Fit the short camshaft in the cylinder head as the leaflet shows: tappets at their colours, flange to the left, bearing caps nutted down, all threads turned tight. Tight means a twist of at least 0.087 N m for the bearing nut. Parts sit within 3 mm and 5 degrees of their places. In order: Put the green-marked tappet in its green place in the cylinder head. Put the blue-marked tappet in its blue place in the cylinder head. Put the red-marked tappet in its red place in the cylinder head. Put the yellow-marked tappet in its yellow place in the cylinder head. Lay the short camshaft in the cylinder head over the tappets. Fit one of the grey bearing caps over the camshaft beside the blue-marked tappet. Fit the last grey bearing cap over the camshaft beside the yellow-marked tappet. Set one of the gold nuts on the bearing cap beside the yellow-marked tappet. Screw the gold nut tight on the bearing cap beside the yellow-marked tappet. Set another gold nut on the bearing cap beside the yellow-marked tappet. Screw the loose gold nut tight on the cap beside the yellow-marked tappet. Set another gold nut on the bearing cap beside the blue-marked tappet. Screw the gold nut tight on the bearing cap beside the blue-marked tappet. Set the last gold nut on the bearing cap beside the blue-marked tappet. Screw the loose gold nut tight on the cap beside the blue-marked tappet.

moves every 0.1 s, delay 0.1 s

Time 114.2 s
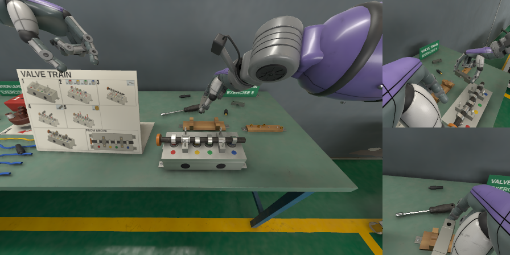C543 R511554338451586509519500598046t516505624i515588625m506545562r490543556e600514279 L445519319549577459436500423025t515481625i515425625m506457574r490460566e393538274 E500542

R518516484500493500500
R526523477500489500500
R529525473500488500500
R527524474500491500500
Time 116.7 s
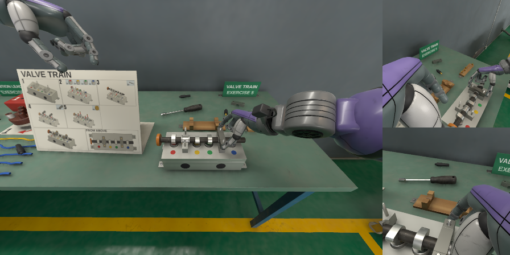C543 R526577323450587501501500600046t515505624i515588625m506545562r490543556e616528261 L445519319549577459436500423025t515481625i515425625m506457574r490460566e393538274 E500542

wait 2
Rt501518499i501483499
Rt500506500i500494500
Rt500499500i500501500
Rt500498500i500501500
Rt500498500i500501500
Rt500498500i500502500
Rt500495500i500505500m500500502r500499502
Rt500492500i500508500m500499506r500499505
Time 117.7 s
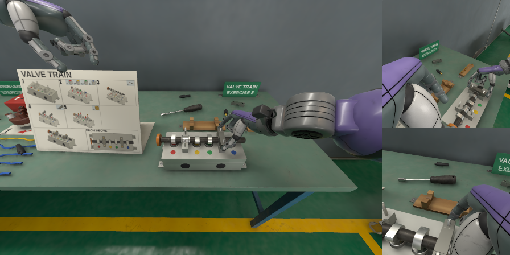C543 R526577323450587501501500600051t514502624i515592625m506545562r490543556e616528261 L445519319549577459436500423025t515481625i515425625m506457574r490460566e393538274 E500542

Rt500494500i500506500m500499508r500497506
Rm500499507r500498506
Rm500500506r500499505
Rr500500504
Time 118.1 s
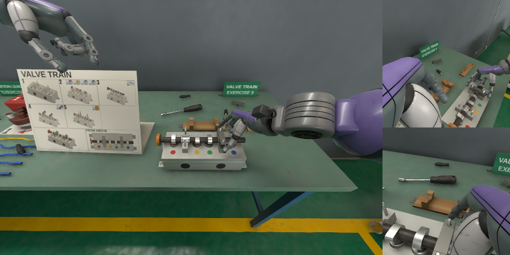C543 R526577323450587501501500600061t514495624i515599625m506543571r490540563e616528261 L445519319549577459436500423025t515481625i515425625m506457574r490460566e393538274 E500542

hold
Rm500500501
hold
R500499500t500498500i500502500
R500493500t500497500i500503500
R501487501
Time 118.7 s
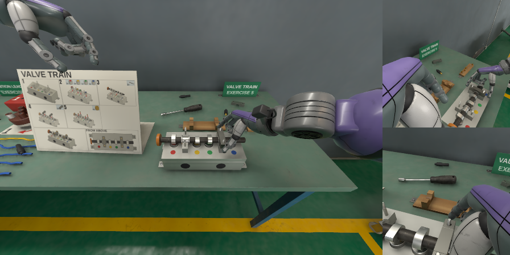C543 R526577323450587501501500600061t514495624i515599625m506543574r490540566e616528261 L445519319549577459436500423025t515481625i515425625m506457574r490460566e393538274 E500542

R508482505t501499500
R517482512
R532488521
R544495529
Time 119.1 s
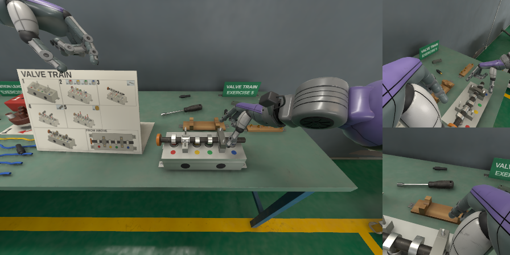C543 R529571325450587501501500600065t515492624i515602625m506543574r490540566e617526259 L445519319549577459436500423025t515481625i515425625m506457574r490460566e393538274 E500542

R552499534e507500486 Le500500500
R552499535
R554499536
R553500535
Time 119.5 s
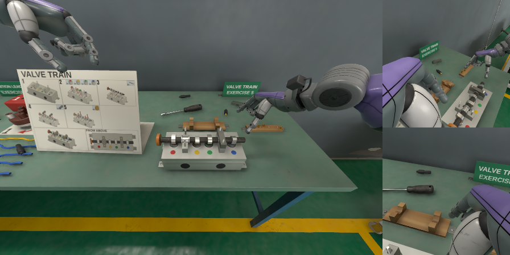C543 R546569336450586500501500600065t515492624i515602625m506543574r490540566e620526254 L445519319549577459436500423025t515481625i515425625m506457574r490460566e393538274 E500542

R549500532
R543499529
R535500523
R527500518
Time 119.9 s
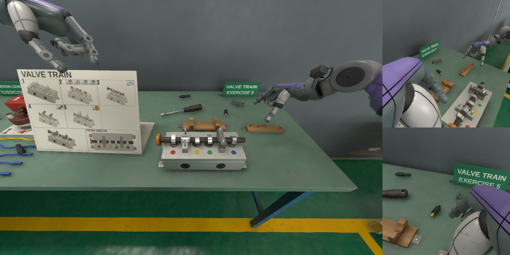C543 R569569351449586500501500600065t515492624i515602625m506543574r490540566e619528256 L445519319549577459436500423025t515481625i515425625m506457574r490460566e393538274 E500542

R521500514
R514500510e497498506
R508500505e498498504
Re500498500
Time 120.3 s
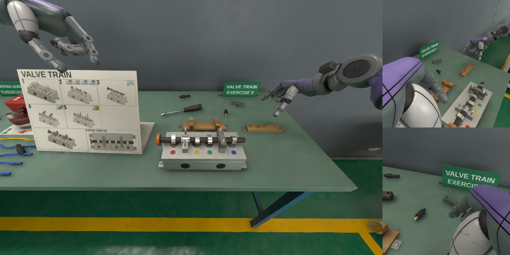C543 R578569357450586500501500600065t515492624i515602625m506543574r490540566e617529259 L445519319548577459436500423025t515481625i515425625m506457574r490460566e393538274 E500542

hold
hold
B501501500
B505504500
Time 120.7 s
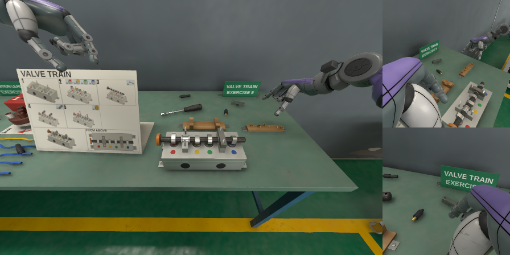C543 R579568357450587501501500600065t515492624i515602625m506543574r490540566e617528259 L445519319549577459436500423025t515481625i515425625m506457574r490460566e393538274 E500542

B513510500
B523518500
B533525499
B539530499
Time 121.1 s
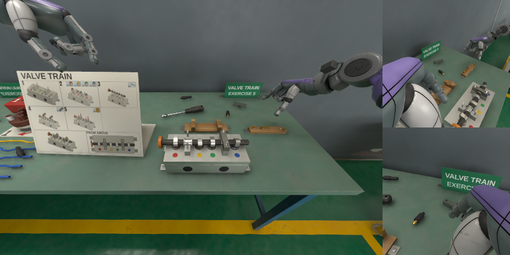C542 R579568358450586501501499600065t515492624i515602625m506543574r490540566e615528262 L445519319548578460436500423025t515481625i515425625m506457574r490460566e391538276 E500542

B544534499
B545535499
B545535499
B542533499
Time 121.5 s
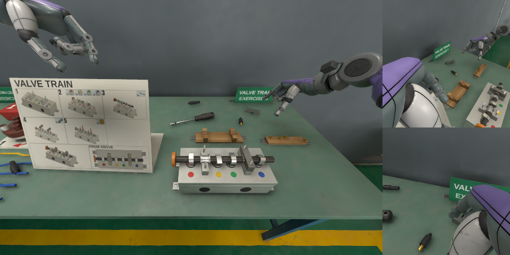C543 R579568357450587501501500600065t515492624i515602625m506543574r490540566e617528259 L445519319548577459436500423025t515481625i515425625m506457574r490460566e393538274 E500542

B538529500
B530523500
B520515500
B510508499
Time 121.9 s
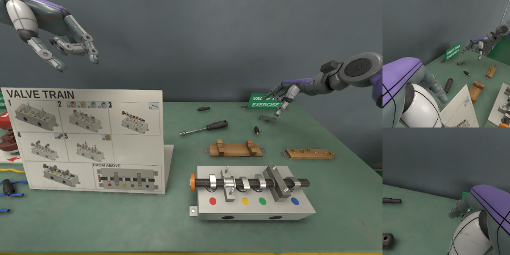C543 R579569357450587501501500600065t515492624i515602625m506543574r490540566e618528259 L445519319549577459436500423025t515481625i515425625m506457574r490460566e393538273 E500542

R502499498
hold
hold
hold
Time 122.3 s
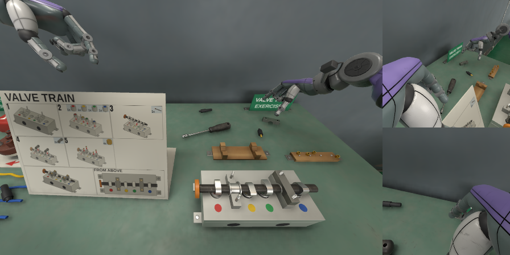C543 R579568357450587501501500600065t515492624i515602625m506543574r490540566e617528260 L445519319548577459436500423025t515481625i515425625m506457574r490460566e393538274 E500542

hold
hold
hold
R501501500500503500500t500502500i500498500
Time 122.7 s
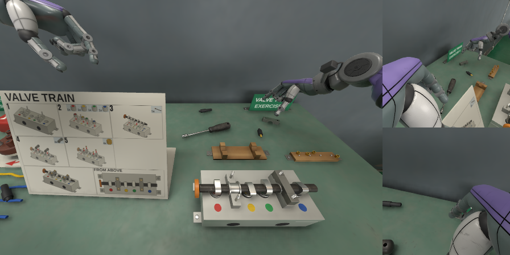C543 R579568357450587501501500600065t515492624i515602625m506543574r490540566e617528260 L445519319549577459436500423025t515481625i515425625m506457574r490460566e393538274 E500542

R503503501500508500500t500506501i500496501
R506506502500516500500t500501500i500499500
R508508503500522500500
R508509502500527500500
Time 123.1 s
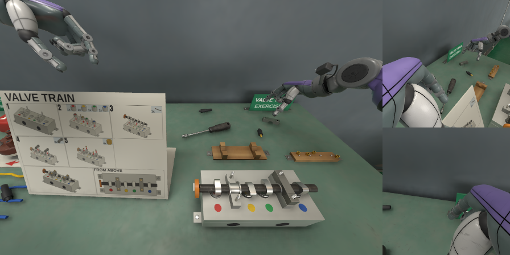C543 R581570358451587508516500599061t515495625i515599626m506543574r490540566e618527258 L445519319549577459436500423025t515481625i515425625m506457574r490460566e393538274 E500542

R507509502500530500500
R506508502500531500500
R506508503500532500500
R506507503500533500500e495498512
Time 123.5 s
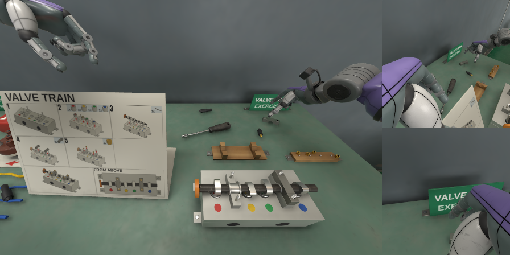C543 R583573360456587524549500587063t515494624i515600625m506543574r490540566e619527256 L445519319549577459436500423025t515481625i515425625m506457574r490460566e393538274 E500542

R506506503500532500500e491496517
R505506503500531500500e488496521
R505508503500532500500
R504507503500532500500
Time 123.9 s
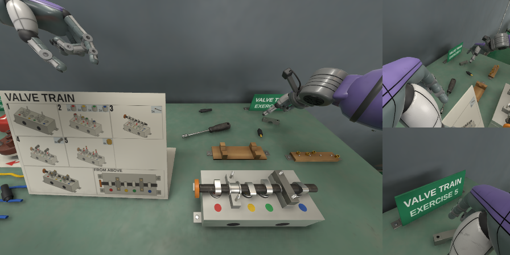C543 R587576361473587542585500552063t515494624i515600625m506543574r490540566e616526262 L445519319548577459436500423025t515481625i515425625m506457574r490460566e393538274 E500542

R504507504500532500500
R504507504500532499500
R505509504499531499500e472500532
R505509505500532500500e469501532
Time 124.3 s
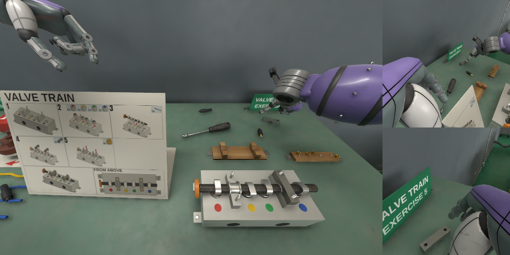C543 R589579363495586550599500510063t515494624i515600625m506543574r490540566e608526273 L445519319548577459436500423025t515481625i515425625m506457574r490460566e393538274 E500542

R507509506500531500500e469505529
R509512507500527500500e471510525
R512515508500523500500e474511520
R513515508500514500500
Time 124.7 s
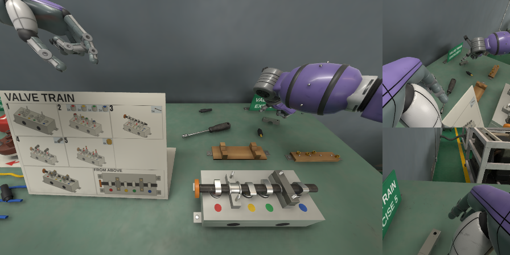C543 R593584366515587548595500470063t515494624i515600625m506543574r490540566e596528284 L445519319548577459436500423025t515481625i515425625m506457574r490460566e393538274 E500542

R511511507
R507507504
hold
hold
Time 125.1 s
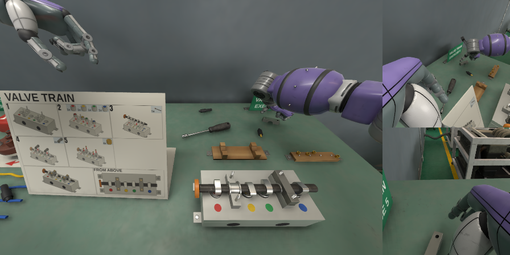C543 R597588368519587546592500462063t515494624i515600625m506543574r490540566e591531288 L445519319548577459436500423025t515481625i515425625m506457574r490460566e393538274 E500542

hold
R501504501
R502509503
R502515505
R502518507
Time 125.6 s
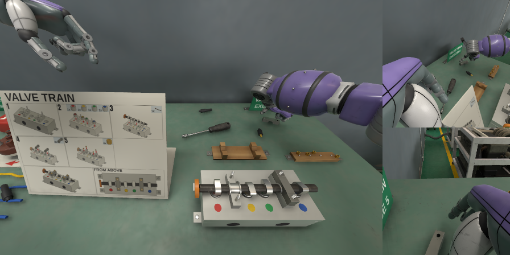C543 R598590369519587546592500462063t515494624i515600625m506543574r490540566e591532288 L445519319549577459436500423025t515481625i515425625m506457574r490460566e393538274 E500542

R503518507500499500500
R503517506
R502513505
R501511504
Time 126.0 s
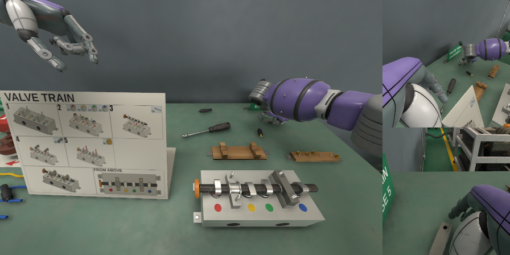C543 R599597371518587546593500463063t515494624i515600625m506543574r490540566e588537290 L445519319548577459436500423025t515481625i515425625m506457574r490460566e393538274 E500542

R501505503
R501502501
hold
hold
hold
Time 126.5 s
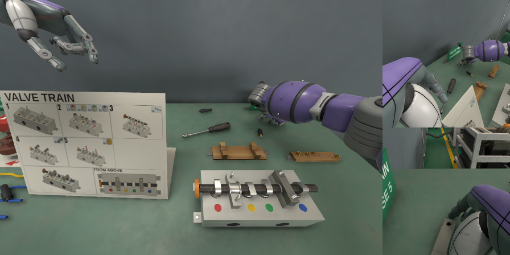C543 R599599372518587546593500463063t515494624i515600625m506543574r490540566e587539290 L445519319549577459436500423025t515481625i515425625m506457574r490460566e393538274 E500542

Rt500504500i500497500
Rt500506500i500494500
hold
Rt500506500i500495500
Rt500506500i500495500
Rt500506500i500495500
Rt500506500i500495500
Rt500504500
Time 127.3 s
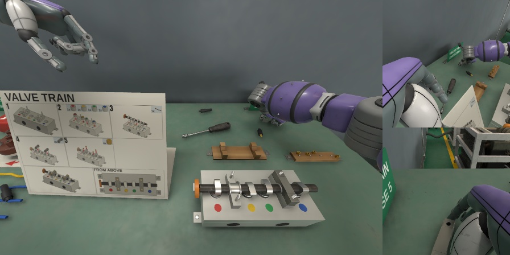C543 R599599372518587546593500463047t515504624i515590625m506543574r490540566e587539290 L445519319549577459436500423025t515481625i515425625m506457574r490460566e393538274 E500542

Rt500512500i501488500m500500498r500500498
Rt501521499i502479499m500500497r500500497
Rt501523499i502477499m500500497
Rt501525498i501476498m500500497r500500497
Rm500500497r500500497
Rm500500497
Rm500500497r500500497
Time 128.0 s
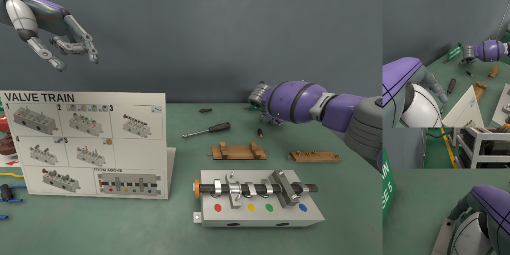C543 R599599372518587546593500463045t515506624i515589625m506544570r490540561e587539290 L445519319549577459436500423025t515481625i515425625m506457574r490460566e393538274 E500542

R500499500
R500493500m500500497r500501497
R500486500
R500477497m500500497r500501498e506485498
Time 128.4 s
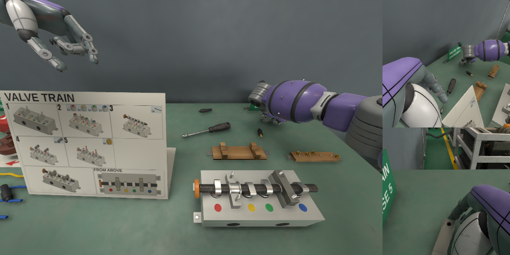C543 R599598372518587546593500463045t515506624i514589625m506544566r490541558e587538290 L445519319549577459436500423025t515481625i515425625m506457574r490460566e393538274 E500542

R501469492e511479495
R502460482
R502454474m500501499r500502499
R503456472
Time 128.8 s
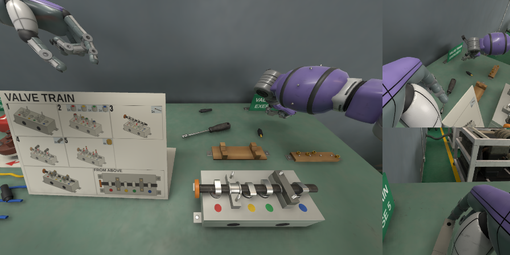C543 R600584367518586547593500463045t515506624i514589625m506544563r490542556e592531287 L445519319549577459436500423025t515481625i515425625m506457574r490460566e393538274 E500542

R503460474
R502471481
R501481489e507489492 Le500500500
R500491495
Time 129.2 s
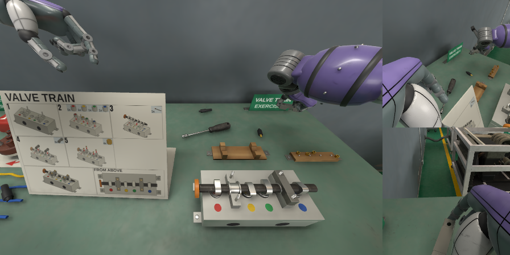C543 R600570358518586547593501463046t515506624i514589625m506545563r490543555e601524280 L445519319549577459436500423025t515481625i515425625m506457574r490460566e393538274 E500542

hold
hold
hold
R500498500 L500498500
R500492500e501507500 L500493499e503496502
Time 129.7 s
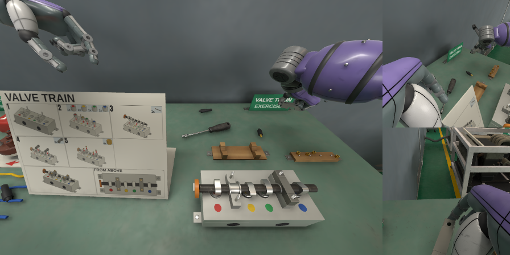C543 R600569357518587546593500463046t515506624i514589625m506545563r490543555e602522279 L445519319549577459436500423025t515481625i515425625m506457574r490460566e393538274 E500542

R500485500e501510499 L500486499e505490503
R501478500e500505499 L500478499501500500500e505483502
R500474500501500499500e498499499 L500474499e506478503
R500469500e497495499 L500470499501500500500e507474503
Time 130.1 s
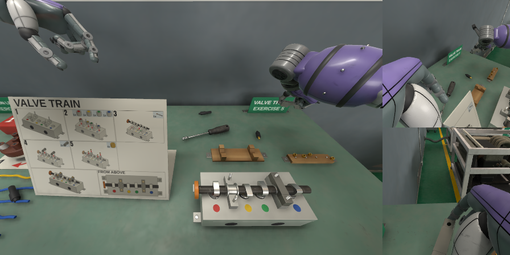C543 R600567358518587547593500463046t515506624i514589625m506545563r490543555e602530280 L445518320549578460436500423025t515481625i515425625m506457574r490460566e394540276 E500542

R500471500e496491499 L500471499e506474501
R500474500e495489499 L500474500e504474499
R500477499e495489498 L500478500e504477498
R500475500501500500500e494487498 L500476499e504475498
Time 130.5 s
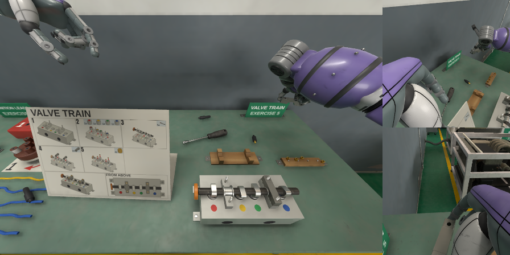C543 R600565361519586547593500463046t515506624i514589625m506545563r490543555e600537282 L445517322549578460436501423025t515481625i515425625m506457574r490460566e397540280 E500542

R500474500e493485498 L500475499501500500500e504474497
R500478500e493485497 L500477499e504475496
R500477500e491485497 L500478500e505475496
R500478500e490487497 L500478500e506475496
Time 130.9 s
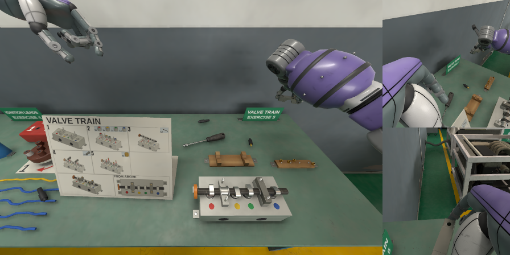C543 R601566366519586548593501463046t515506624i514589625m506545563r490543555e598542286 L445517326549578461436502423025t515481625i515425625m506457574r490460566e398540283 E500542

R499480499e488488497 L500479500e506475495
R500484499e486490496 L500482501e507476494
R500488500e483491495 L500487502499500500500e507478492
R500496501499500500500e482497496 L500495503e507485494
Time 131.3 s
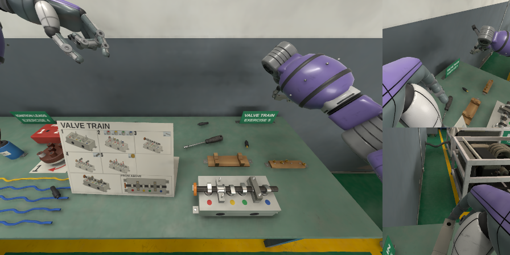C543 R601568372519586548593501463046t515506624i514589625m506545563r490543555e593547291 L445519333549578461436501423025t515481625i515425625m506457574r490460566e401540287 E500542

R499504501498500500500e486506499 L500503503498500500500e505496498
R499507500 L500505503e503502502
hold
hold
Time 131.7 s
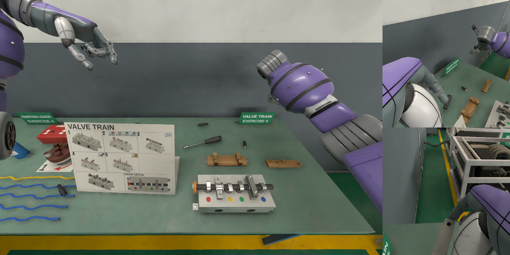C543 R600574375519587546593500463046t515506624i514589625m506545563r490543555e588552293 L445524337549577458436499423025t515481625i515425625m506457574r490460566e403541289 E500542

hold
B498499500
B489494500
B475486501
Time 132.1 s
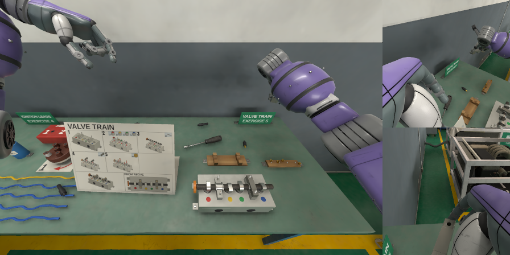C543 R601573375519587546593500463046t515506624i514589625m506545563r490543555e588551293 L445524337549577459436500423025t515481625i515425625m506457574r490460566e403541289 E500542

B462479501
B456476501
B460478501
B471484501
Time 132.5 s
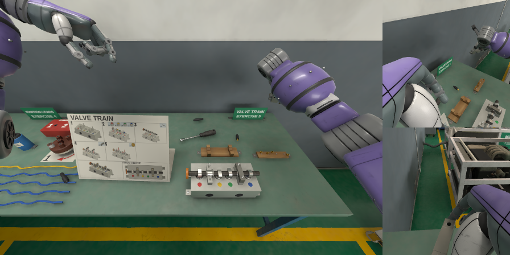C542 R600572375519587546593500463046t515506624i514589625m506545563r490543555e586551296 L445523337549577459436500423025t515481625i515425625m506457574r490460566e401541292 E500542

B487493501
L497502506500500500500
hold
hold
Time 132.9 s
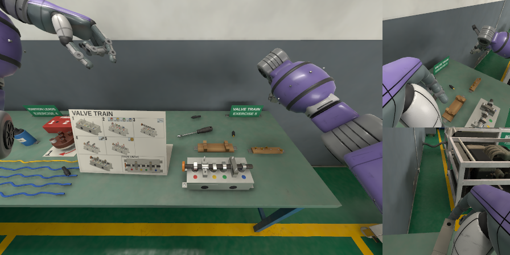C543 R600573375519587546593500463046t515506624i514589625m506545563r490543555e588551292 L445523337549577459436500423025t515481625i515425625m506457574r490460566e403541289 E500542

hold
hold
hold
hold
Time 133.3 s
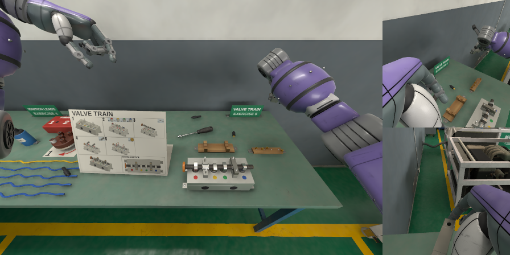C543 R600573375519587546593500463046t515506624i514589625m506545563r490543555e588551293 L445523337549577459436500423025t515481625i515425625m506457574r490460566e403541289 E500542

R495502497500497500500
R488505491500494500500
R477510484500489500500
R467514478500483500500
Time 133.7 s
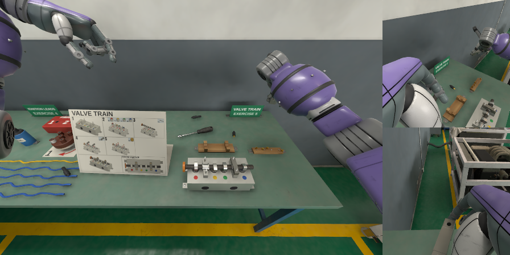C543 R597574373516587547595500468046t515506624i514589625m506545563r490543555e590553291 L445523337549577459436500423025t515481625i515425625m506457574r490460566e403541289 E500542

R462517474500476500500
R460517472500472500500e525515472
R461517473499470501500e525510472
R463516475499469501500e523507473
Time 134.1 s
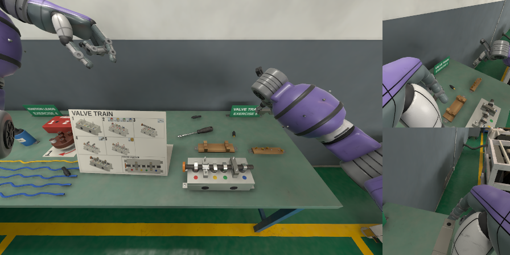C543 R581581363500586551600499501046t515506624i514589625m506545563r490543555e598561282 L445523337549577459436500423025t515481625i515425625m506457574r490460566e403541289 E500542

R465516477499469501500e521505474
R466515478500469500500e520502475
R467514479500470500500e518499476
R467515479500469501500
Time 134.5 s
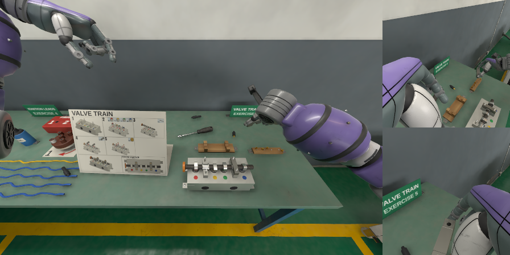C543 R566587353479587545590499543046t515506624i514589625m506545563r490543555e606563272 L445523337549577459436500423025t515481625i515425625m506457574r490460566e403541289 E500542

R468514479500469501500
R467516479499469500500
R466514479500469500500
R465514479500469501500
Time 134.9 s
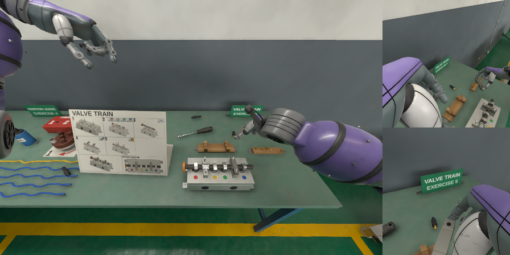C543 R552594344462587532564500577046t515506624i514589625m506545563r490543555e612562263 L445523337549577459436500423025t515481625i515425625m506457574r490460566e403541289 E500542

R463516478500470501500
R461517477500470501500
R461517477500473501500e499503501
R462516477500476500500e496504505
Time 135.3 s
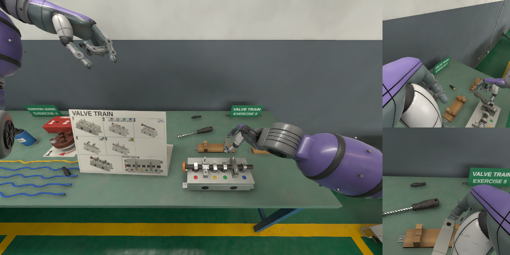C543 R536600334452587514527500596046t515506624i514589625m506545563r490543555e614563259 L445523337549577459436500423025t515481625i515425625m506457574r490460566e403541289 E500542

R467513481500483500500
R473510484500489500500
R478510486499494501500
R480509487500496501500
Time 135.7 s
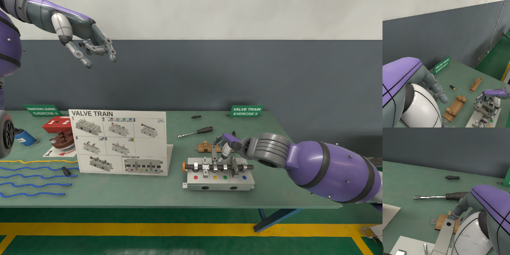C543 R524605327450587503506500600046t515506624i514589625m506545563r490543555e612566261 L445523337549577459436500423025t515481625i515425625m506457574r490460566e403541289 E500542

R483507489500497500500
R486505491500498500500
R492503495
hold
